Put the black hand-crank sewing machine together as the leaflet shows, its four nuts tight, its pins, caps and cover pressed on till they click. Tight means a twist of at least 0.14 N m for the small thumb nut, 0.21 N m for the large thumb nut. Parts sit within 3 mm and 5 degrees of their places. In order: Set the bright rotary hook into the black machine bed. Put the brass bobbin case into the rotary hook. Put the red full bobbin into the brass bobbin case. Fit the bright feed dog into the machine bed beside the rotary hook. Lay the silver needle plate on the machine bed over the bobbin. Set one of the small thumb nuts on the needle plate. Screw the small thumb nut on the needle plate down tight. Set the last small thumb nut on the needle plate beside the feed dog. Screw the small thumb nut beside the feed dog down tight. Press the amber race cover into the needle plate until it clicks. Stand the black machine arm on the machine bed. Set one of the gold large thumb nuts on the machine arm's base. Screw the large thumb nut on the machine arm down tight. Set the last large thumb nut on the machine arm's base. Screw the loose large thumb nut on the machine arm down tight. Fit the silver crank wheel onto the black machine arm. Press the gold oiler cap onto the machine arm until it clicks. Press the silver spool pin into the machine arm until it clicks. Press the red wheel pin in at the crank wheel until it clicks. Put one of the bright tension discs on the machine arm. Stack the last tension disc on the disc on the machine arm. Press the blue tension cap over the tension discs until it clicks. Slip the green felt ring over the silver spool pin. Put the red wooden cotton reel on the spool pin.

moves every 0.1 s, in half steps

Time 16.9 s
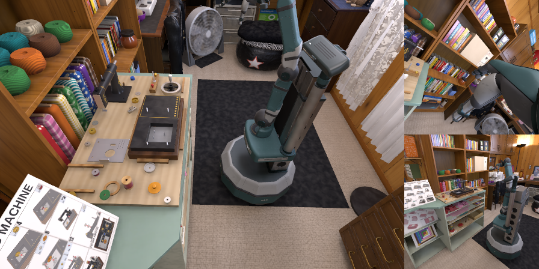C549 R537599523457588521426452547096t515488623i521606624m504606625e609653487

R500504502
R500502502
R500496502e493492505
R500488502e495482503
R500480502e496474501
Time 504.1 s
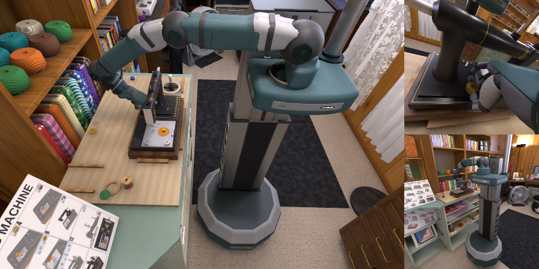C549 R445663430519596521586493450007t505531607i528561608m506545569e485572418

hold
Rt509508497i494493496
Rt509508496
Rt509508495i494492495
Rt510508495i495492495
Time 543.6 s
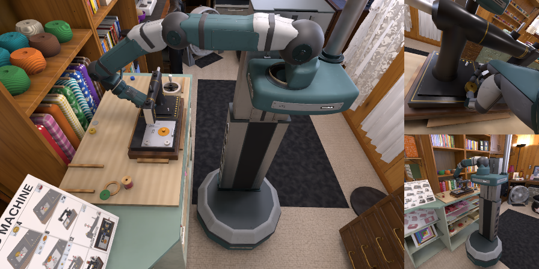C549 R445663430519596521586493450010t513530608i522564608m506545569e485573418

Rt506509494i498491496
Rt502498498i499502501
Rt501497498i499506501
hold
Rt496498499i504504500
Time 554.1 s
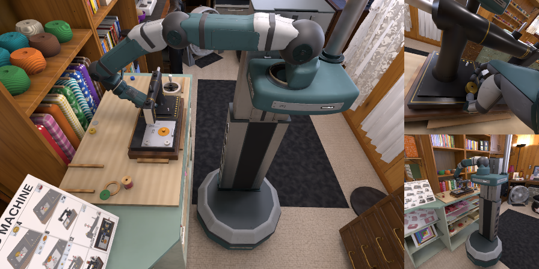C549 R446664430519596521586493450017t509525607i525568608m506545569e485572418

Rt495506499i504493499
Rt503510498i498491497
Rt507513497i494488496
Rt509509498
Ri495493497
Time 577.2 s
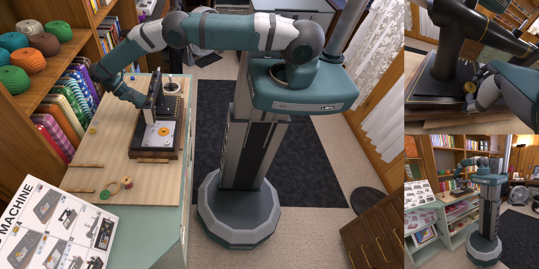C549 R446664429519596521587494451018t513523606i517568608m506543574e485572417

Ri501495500
R500502506i501495500
Ri501495500
Ri501495500
R498504508500500500500i501495500
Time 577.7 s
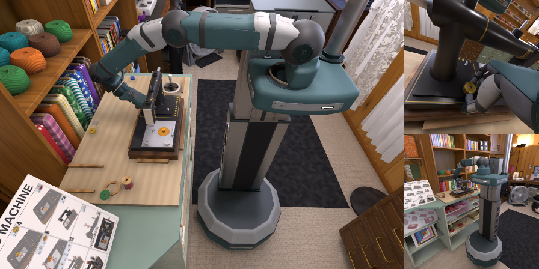C549 R446664429519596521587494451015t514522606i518561608m506543574e485571417

Ri500495500
R500504506t503499500i500499499
Rt503503499i500496497m500500498
R500504506500500500500t503506499i501494496m500500497
Rt503507499i501493496
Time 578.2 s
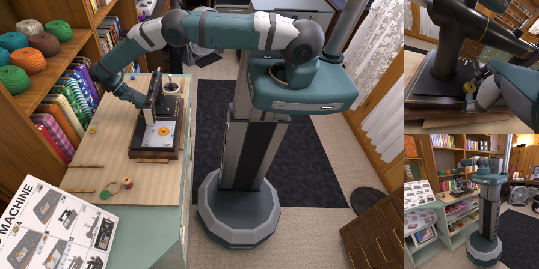C549 R446664429518596521587494452013t514524606i518560608m506544572e485570417

R502504506500500500500t503508498i502491496m500500497
Ri502490495m500500497
Rm500500497
R504506508m500500497
R502506508
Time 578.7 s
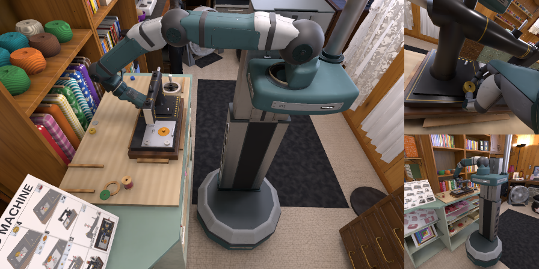C549 R446664429517596521587495452011t515526607i518561609m506544568e485570417

Rm500500497
hold
R502504506m500500497
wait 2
R500502508m500501498
hold
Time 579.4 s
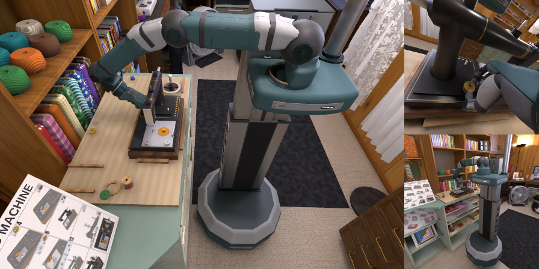C549 R445664429518596521587494452011t515527607i518561609m507544564e485571417

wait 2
Rt502504499i502490495
Rt501502499i501495498
Rt500499500i500501500
Rt499497500i499503499
Rt499495500i499505500
Rt500491500i499512499m500499504
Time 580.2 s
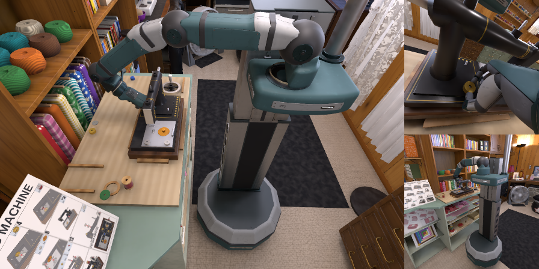C549 R446664429518596521587494452014t514525607i518565609m507545562e485571417

R500502506t501490500i499509499m500498507
Rt502490500i499505499m500499509
Rt503490500
R494502506498498502500t505490500m500501505
R492502506496496502500t505490500
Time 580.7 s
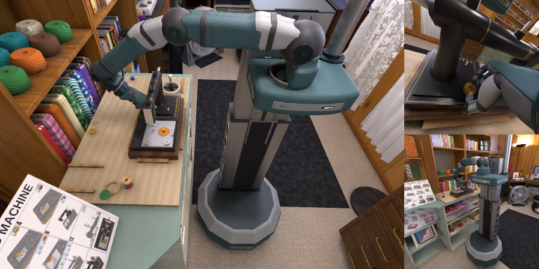C549 R447664429517597520588495453020t513522606i517572608m507543572e485569417

R492500508494494504500t505489500
R492500510492492504500t506488500
R492500512492490506500t507488500m500500501
R492500514490490506500t507488499
R500502510492490504500t501504499
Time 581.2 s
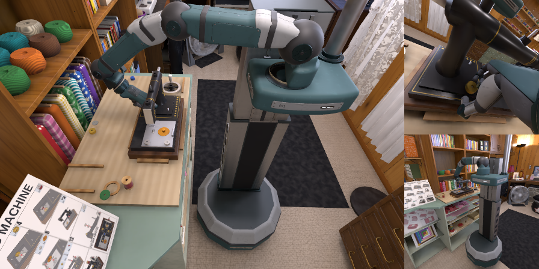C549 R445664430510599513592496461030t520513608i517572608m506544574e485566418

R502502508494492504500t498509499
hold
R500502508498498502500
Rt499503500
hold
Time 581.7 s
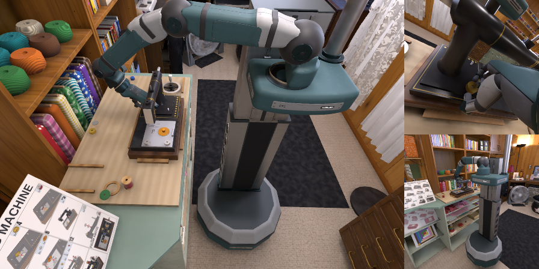C549 R445664430508599512593497463021t517522607i517572608m506544574e485564419

hold
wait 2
R500502508
R498504510
hold
R500502508
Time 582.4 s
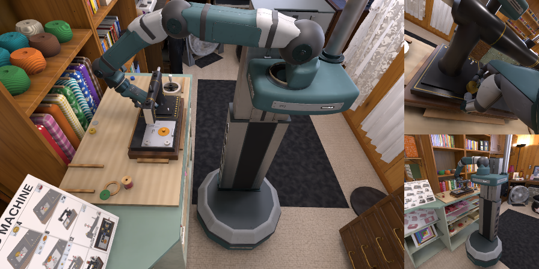C549 R445664431508599511593497463020t517523607i517572608m506544574e485565419

hold
hold
Rt501503500i501495500
hold
Rt500503500i500495500
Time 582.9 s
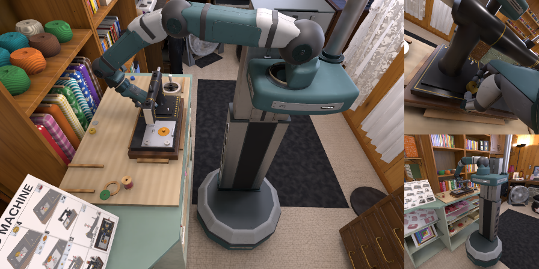C549 R445664431508599511593497463016t518525607i517568608m506544574e485565419

Rt500503500i501495500
Ri500499500
Rt500502500
Rt500501498i501496498
Rt500509495i502487494m500500497
Rt502516492i504481490
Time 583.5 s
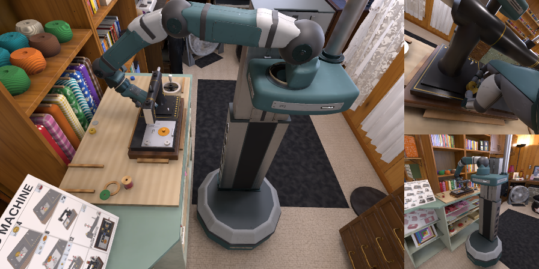C549 R445664431508599511593497463012t517527606i518566608m507544573e485565419

Rt502519491i504479488m500500497
Rt502520491i503479488m500500497
Rt502520491i500479488m500500497
Rm500500497
Rm500500497
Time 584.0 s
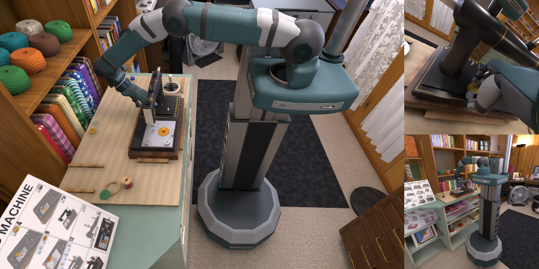C549 R445664431508599511593497463011t515528607i518565609m507544569e485564419

hold
R496502504502502498500t503521490i505480488m500500497
R494502502506506498500
R494502498510510496500i504480488m500500497
R494502496514514494500
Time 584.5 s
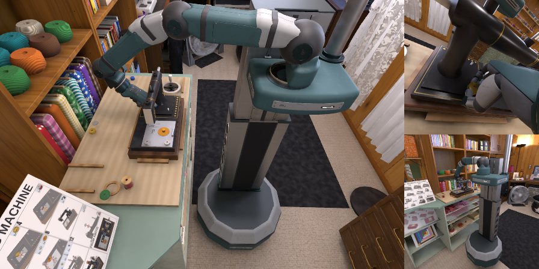C549 R446664431511598515591496459008t519530606i518563608m507544565e485566419

R492502494516516494500
R494502496516516492500t500519490m500501498
R494502496516516492500
R494502496516516492500
R494502496518516491500
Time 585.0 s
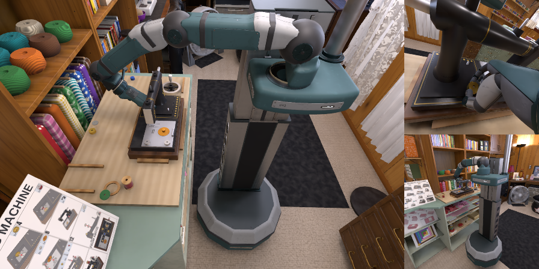C549 R446664432520595524584497446008t518530606i520563608m507545562e485572418

R494502496518516489500
R494502496516516488500
R492502496516514490500
R492502496514512492500
R494502496510508494500
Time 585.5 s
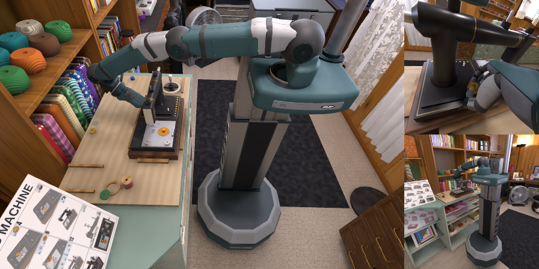C549 R446664432530590531576497436008t516530606i520563609m507545562e485583417

hold
hold
R498504504500500500500
hold
R496504502
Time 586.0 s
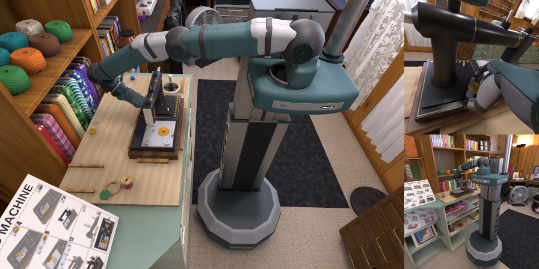C549 R446664432530590531576497436008t515531606i520563609m507545562e485583418

hold
hold
R498504506500500500500
hold
hold
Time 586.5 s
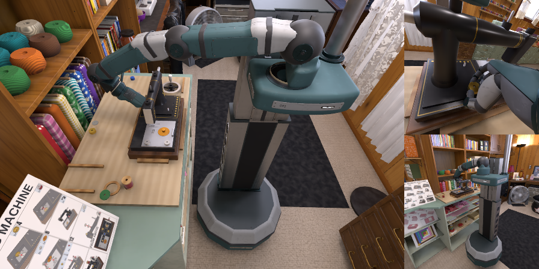C549 R446664432530590531577497436008t515531606i520563609m507545562e485582418

hold
R498504508500500500500
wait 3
Rt505516493i502482489
Rt502507497i500492496
Rt500499500i501500500
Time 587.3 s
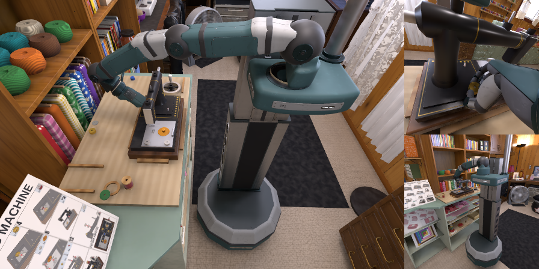C549 R446664432529591530577497436008t515531606i519563609m507545562e485581418

R496504506t499497501i501502500
R498504506t499495500i501504499
Rt500491501i499509499m500499504
Rt501489501i499509498m500499506
Rt502490501i497505499
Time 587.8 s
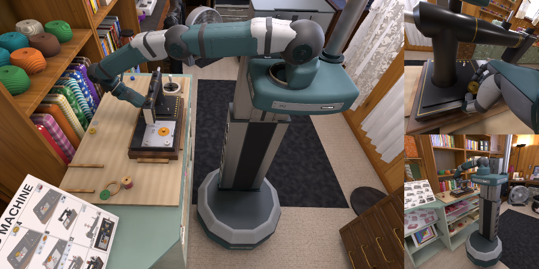C549 R446664432530590531577497436022t515521606i519573608m507544567e485582418

Rt502493500i498500499m500500506
Ri498498500m500500506
Rt500503500
Rt500505500m500499504
Rm499500503
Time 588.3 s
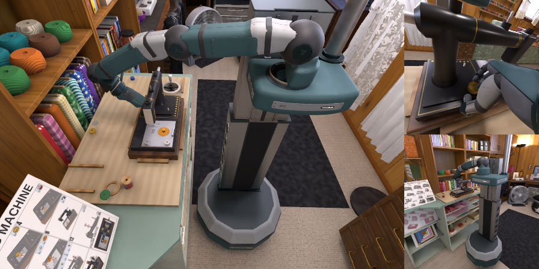C549 R446664432530590531577497436022t517520607i517572608m507543572e485582418

Rm499501504
R498504502500498498500
R496504494m500501504
R496506492498494500500m500501503
R498504496494490504500
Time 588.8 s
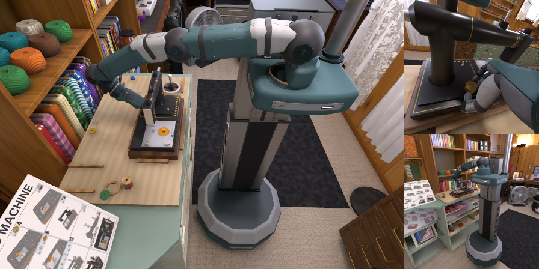C549 R445664430529591530578496438021t517522607i517572608m506544576e485583417

R500502504490488506500
R500500506488488506500m500500499
R500500506488488506500m500499498
R500500504490488506500
R500502506490488506500
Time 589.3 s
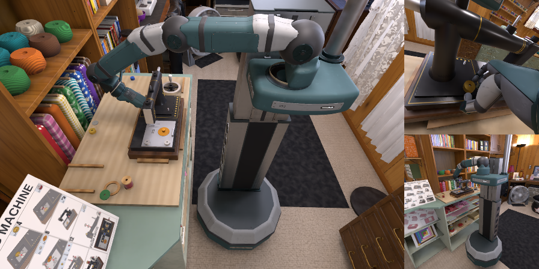C549 R445664429521595524585495447021t517522607i517572608m506543575e485575417

R500502506488486506500
R500500506488486506500
R500500506490488506500
R500502506490488506500
R500502506490488506500
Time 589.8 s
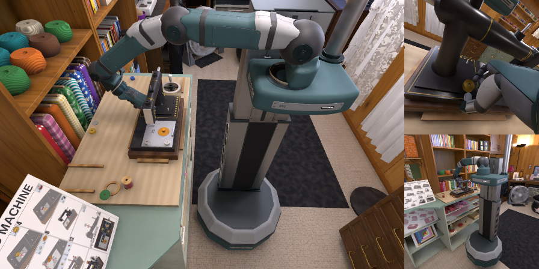C549 R444664428512598517591496458021t517522607i517572608m506543575e485569417

R502502506492490504500
R500500506494492504500
R500502506496494502500
R500502506
hold
hold
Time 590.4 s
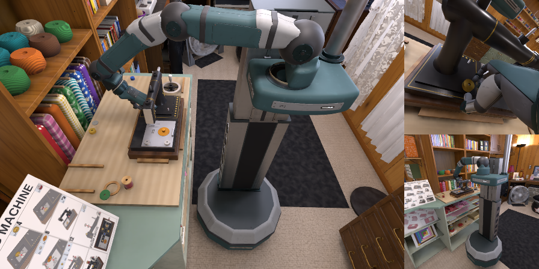C549 R444664428510599513593496463021t517522607i517572608m506543575e485566417

R502502510
R504502512498498502500
R504502514
R504502514498498502500
R502502514
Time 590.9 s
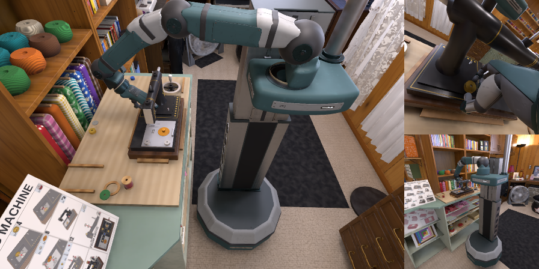C549 R445664429508599512593497464021t517522607i517572608m506543575e485564418

R502500512498498502500
R502502510
hold
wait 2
Rt500505500i500495500
hold
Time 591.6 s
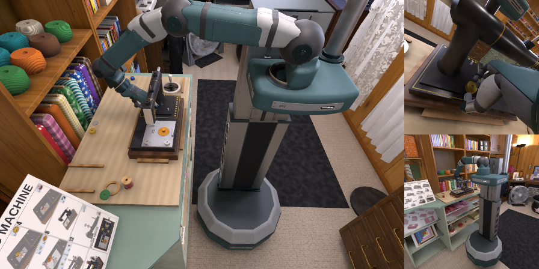C549 R445664430507599511593497464020t517522607i517571608m506543575e485564419

hold
Ri501495500
Rt500497500i501495500
Ri501495500
Rt501505498i501495498m500501499
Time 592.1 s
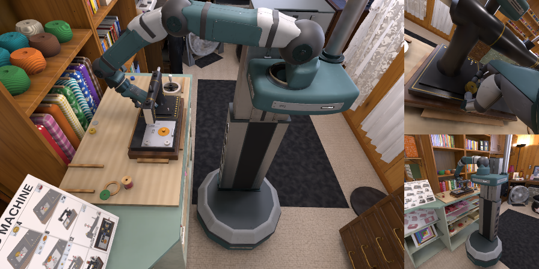C549 R445664430507599511593497464015t517524607i518564608m506543574e485564419

Rt501513495i502490494m500500497
Rt502518493i503485491
Rt501515494i502486492m500500497
Rt501511495i502488493m500500497
Rt500510496m500500497
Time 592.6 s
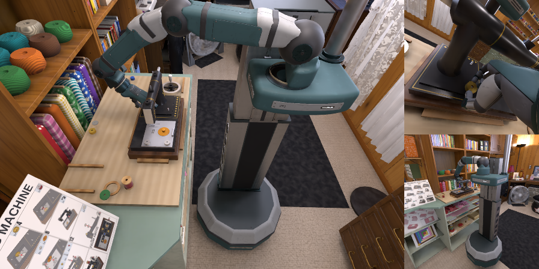C549 R445664430507599511593497465012t517527606i518565608m506543570e485564419

Rt501511495m500500497
Rt500510496m501500497
Rt500505497i500492496m501500497
Rm500500497
R502502508500502498500m500500497
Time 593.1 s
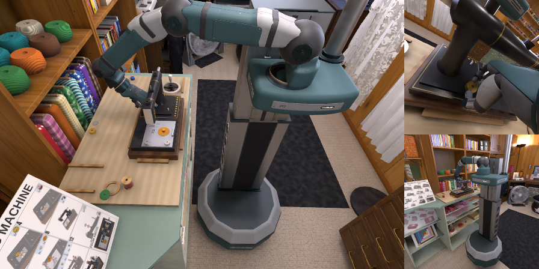C549 R445664430507599511593497464012t517527606i518565608m506543565e485564418

R502502506504506498500t500507497i501491495
R500502506510510496500t501509496i502489494m500501498
R500502506512514494500t501511495i502487493
R500502508514516494500t502513494i503485492
R502504508514518494500t502514493i503484491m500501499
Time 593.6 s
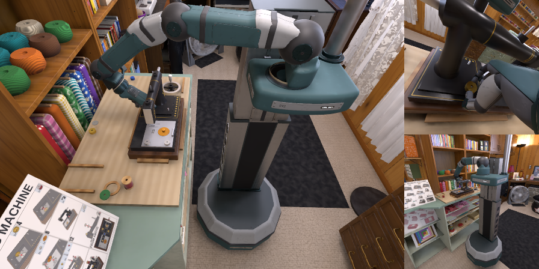C549 R445664430513597519589497454012t516528606i517565608m506544563e485567418

R502504508514516492500t503515493i504483490
R500504508514516492500
R502504508514516492500i503483490
R504502510512516492500
R504502510510512492500
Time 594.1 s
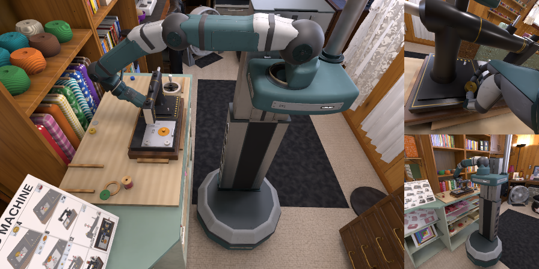C549 R445664430522594527582497443012t514528606i520565608m506545562e485573417

hold
hold
R504504510502502498500
hold
Rt506515492
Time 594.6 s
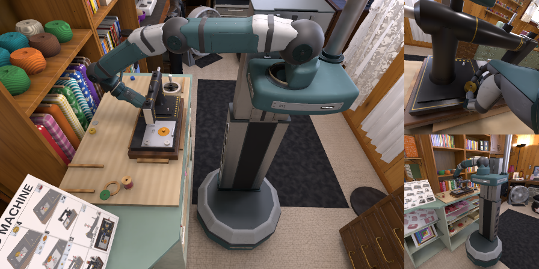C549 R445664430524593529581497441012t514528607i519565608m506545562e485576417

R500502508500500500500
hold
hold
hold
R500502508500500500500
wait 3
Rt505515494i502484491
Rt502507497i500492496
Rt500499500i499500500
Rt499497500i499502500
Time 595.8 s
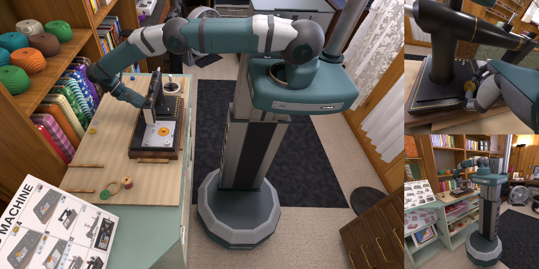C549 R445664430524593529581497442013t516527607i518565608m506545562e485576417

Rt499495501i500505500
Rt500493501i500508500m500499503
Rt501496500i499506500m500498507
Rt501499499m500499508
Rm500499507
